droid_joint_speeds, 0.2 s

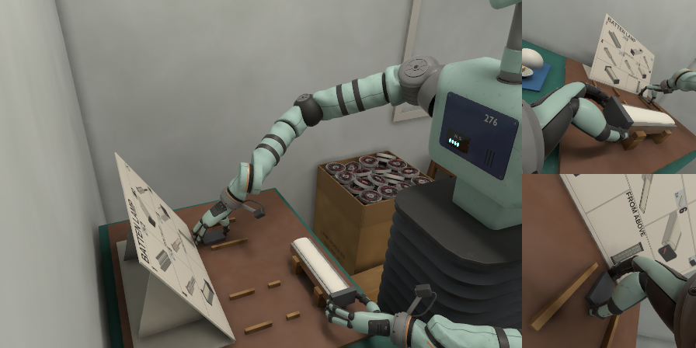R joints 59 47 -71 74 50 -59 63, 608 -272 842, 4 -26 -96, 99 13 0, 63, tips 13 3 105, 18 85 106, 4 73 106. L joints 1 29 -27 104 96 -24 17, 403 74 876, 5 -97 -25, -100 -5 -2, 54, tips 14 -6 105, 17 -73 105, 4 -73 105. Torso joints 300. Base. Camera 768 602 1532, -28 -82 -49, -95 32 0

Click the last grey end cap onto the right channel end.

[0.00, 0.00, 0.00, 0.00, 0.00, 0.00, 0.00, 0.37, 0.001, 0.054, 0.000, -0.006, -0.052, 0.013, 0.000, -0.003, -0.005, 0.00, 0.00, 0.00, 0.00, 0.00, 0.00, 0.00, 0.52, 0.000, 0.000, 0.000, 0.000, 0.000, 0.000, 0.000, 0.000, 0.000, 0.000, 0.000, 0.000, 0.00]
